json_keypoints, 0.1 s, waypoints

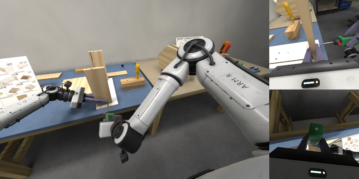R 439 21 38, 70 25 -67, 0 94 34, 42. L 589 39 52, 0 -88 -47, -100 1 0, 15. Base. Camera 151 -26 470, 73 -23 -64, -30 -95 0
{"right": {"points": [354.7, -8.8, 117.7, 439.1, -8.4, 27.0, 439.0, 49.6, 48.1]}, "left": {"points": [589.6, 145.1, 109.1, 571.7, 39.5, 52.4, 606.4, 39.3, 52.4]}, "base": [0.0, 0.0, 0.000]}

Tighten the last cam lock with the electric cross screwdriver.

{"right": {"points": [366.0, -9.7, 117.4, 452.8, -6.0, 30.7, 453.1, 42.5, 48.4]}, "left": {"points": [582.0, 143.1, 106.7, 565.8, 37.8, 50.5, 585.8, 36.8, 50.2]}, "base": [0.5, 0.0, 0.000]}
